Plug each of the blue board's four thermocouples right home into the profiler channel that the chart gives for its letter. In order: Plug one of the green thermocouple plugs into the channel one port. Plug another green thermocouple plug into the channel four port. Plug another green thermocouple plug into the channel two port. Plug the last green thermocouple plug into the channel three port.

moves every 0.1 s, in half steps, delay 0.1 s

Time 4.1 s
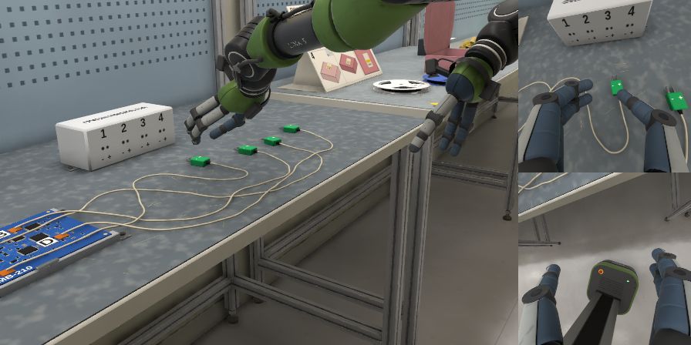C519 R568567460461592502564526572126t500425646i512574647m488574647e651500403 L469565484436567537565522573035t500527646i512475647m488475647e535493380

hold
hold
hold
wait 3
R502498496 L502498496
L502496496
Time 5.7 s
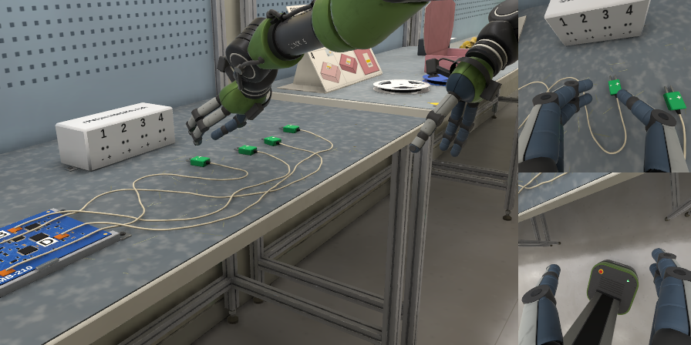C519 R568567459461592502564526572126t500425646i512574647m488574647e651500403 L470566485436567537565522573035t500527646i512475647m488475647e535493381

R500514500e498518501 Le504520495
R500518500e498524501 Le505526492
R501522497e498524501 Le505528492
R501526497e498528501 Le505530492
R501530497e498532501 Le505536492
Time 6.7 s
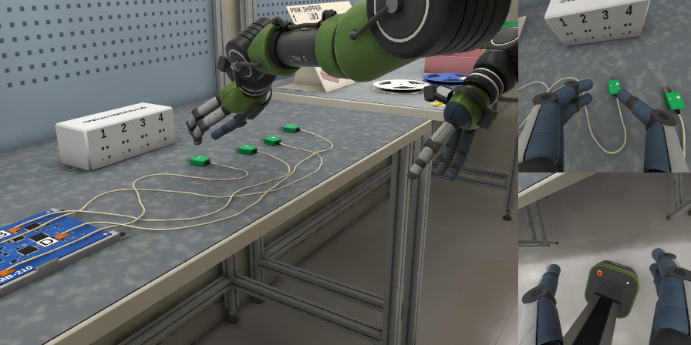C519 R568578459461592502564526572126t500425646i512574647m488574647e651511403 L470565485436567537565522573035t500527646i512475647m488475647e537506378

R502548499e498550501 Le504552495
R502550499e498552501 Le502552496
R502554499e499552503 L501496497e502554496
R502554499e498552504 Le502552499
R499556498e498552504 Le500552500
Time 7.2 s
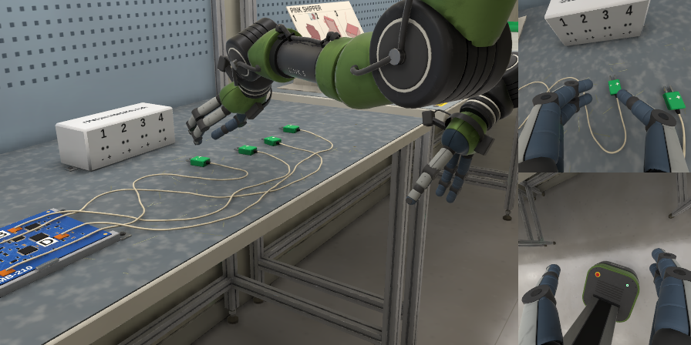C519 R568591460461592502564526572126t500425646i512574647m488574647e651522403 L470565484436567537565522573035t500527646i512475647m488475647e538517377

R499556498e498552504 Le499552503
R501556497e498552504 Le499552503
R502554499e498552501 Le498550504
R502552499e498552501 Le498550504
R502552499e498552501 Le497550507
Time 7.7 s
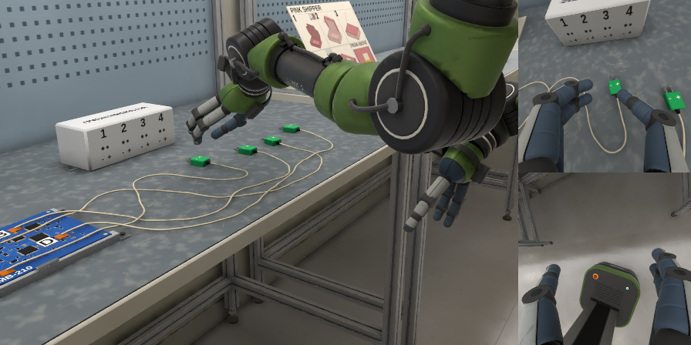C519 R568603459460592502564526572126t500425646i512574647m488574647e650533403 L470565484436567537565522573035t500527646i512475647m488475647e538529376

R502552499e498552501 Le495550508
R502552499e498552501 Le495548508
R502550499e498552501 L502500499e495548508
R502546499e498552501 Le495548510
R502544499e500552500 Le495548510
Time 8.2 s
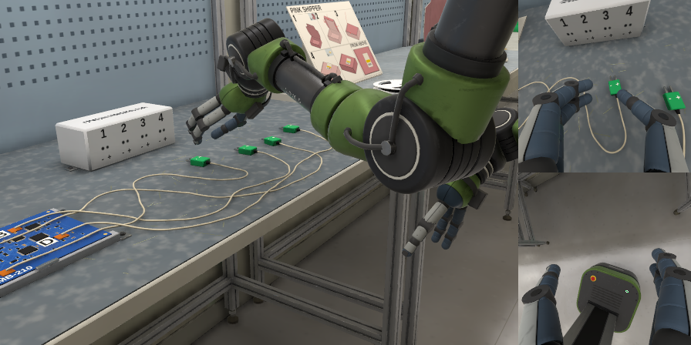C519 R568614460460592502564526572126t500425646i512574647m488574647e650545403 L470565484436567537565522573035t500527646i512475647m488475647e537540378

R501540497e500552500 Le493548512
R499538498e500548500 Le493542512
R499534498e500540500 Le493536512
R502530499e498534501 Le495530510
R502526499e498528501 L502500499e495524508
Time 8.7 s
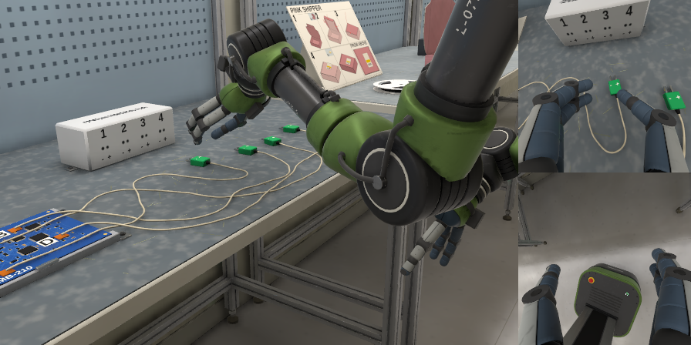C519 R568623459461592502564526572126t500425646i512574647m488574647e651555403 L470565484436567537565522573035t500527646i512475647m488475647e536550380

R502522499e498522501 Le497520507
R502518499e498518501
R502514499e499514503
R502510499e498510501
hold
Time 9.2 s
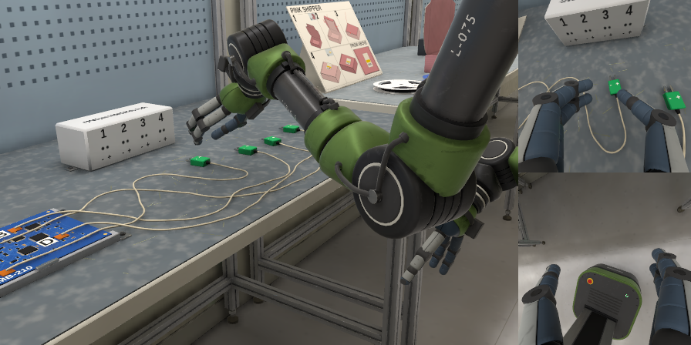C519 R568627459461592502564526572126t500425646i512574647m488574647e651560403 L470565484436567537565522573035t500527646i512475647m488475647e535554381

hold
hold
L503508508
L502516518
L498530527
L492540531
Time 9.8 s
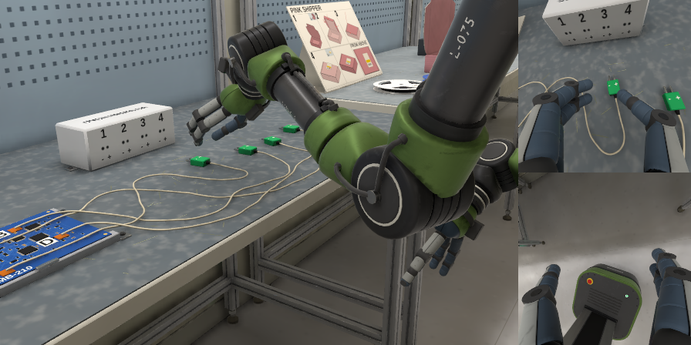C519 R568628459461592502564526572126t500425646i512574647m488574647e651561403 L470566486436567537565522573035t500527646i512475647m488475647e535554382

L487548528501500502500
L484548520
L488538510
L492528505
L497518502500500500500
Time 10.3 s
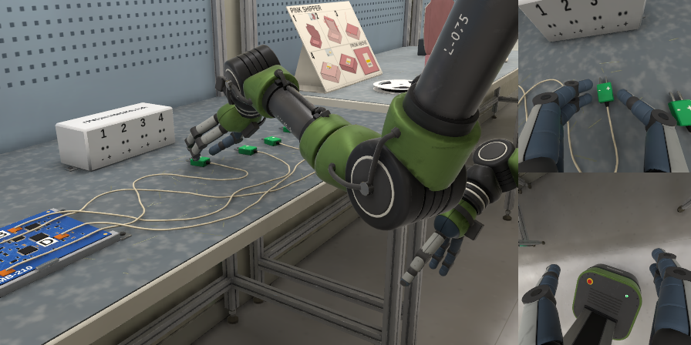C519 R568628460461592502564526572126t500425646i512574647m488574647e651561403 L467576491435567537564522573035t500527646i512475647m488475647e534553384

L500512500
hold
hold
hold
Lt500495500i500505500m500505500
hold
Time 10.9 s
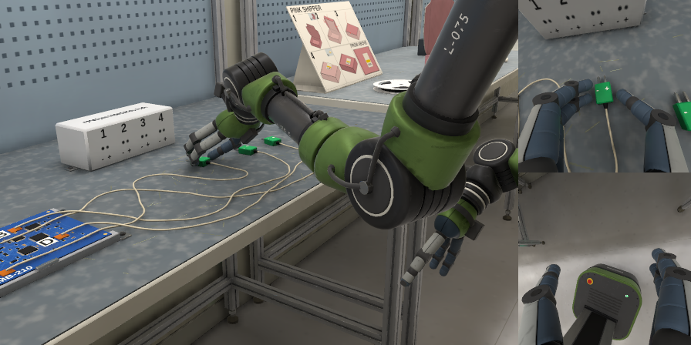C519 R568628459460592502564526572126t500425646i512574647m488574647e651561403 L467578492435566537564522573034t500526645i512475647m488475647e534553385

Lt500495500i500505500m500505500
Lt500495500i500505500m500505500
Lt500495500i500505500m500505500
Lt500497499i500503499m500503499
Lt500487494i500510496m500511496
